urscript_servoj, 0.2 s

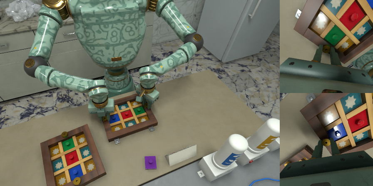R joints 65 27 -79 90 95 -104 103, 470 -116 49, 0 0 -100, 15 99 0, 25. L joints 71 28 -89 98 96 -99 -135, 436 108 51, -1 1 -100, -83 -56 0, 25. Torso joints 357. Base. Camera 971 -65 761, -65 16 -74, 24 97 1
servoj([1.1311, 0.4645, -1.3810, 1.5731, 1.6552, -1.8179, 1.8028]) # right
rq_move(197) # right
servoj([1.2305, 0.4970, -1.5600, 1.7023, 1.6840, -1.7272, -2.3496]) # left
rq_move(197) # left
set_torso([0.357])
set_base([0.000, 0.000, 0.0000])

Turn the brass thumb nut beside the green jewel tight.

servoj([1.1312, 0.4653, -1.3802, 1.5742, 1.6535, -1.8165, 1.8072]) # right
rq_move(255) # right
servoj([1.2260, 0.4965, -1.5510, 1.6977, 1.6944, -1.7304, -2.4874]) # left
rq_move(255) # left
set_base([0.000, 0.000, 0.0001])
